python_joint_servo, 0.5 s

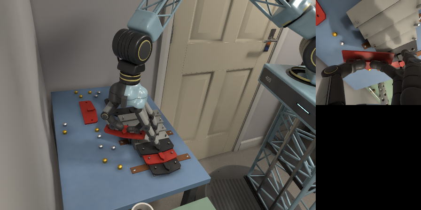R joints 31 55 52 105 -55 46 -117, 720 89 76, 3 7 -100, -97 25 -1, 8, tips 0 -18 157, 30 99 175, 0 13 159, -30 106 172. Torso joints 524. Camera 743 665 555, -17 -83 -54, -99 13 11
arm.servo_j([0.539, 0.962, 0.905, 1.831, -0.959, 0.805, -2.046])
arm.gripper.move(0.008)
arm.move_thumb(0.000, -0.018, 0.157)
arm.move_index(0.030, 0.099, 0.175)
arm.move_middle(0.000, 0.013, 0.159)
arm.move_ring(-0.030, 0.106, 0.172)
torso.move(0.524)

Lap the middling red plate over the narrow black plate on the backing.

arm.servo_j([0.658, 0.964, 0.999, 2.032, -1.066, 0.814, -2.434])
arm.gripper.move(0.000)
arm.move_thumb(0.000, -0.010, 0.153)
arm.move_index(0.030, 0.096, 0.176)
arm.move_middle(0.000, -0.002, 0.150)
arm.move_ring(-0.030, 0.108, 0.170)
torso.move(0.523)
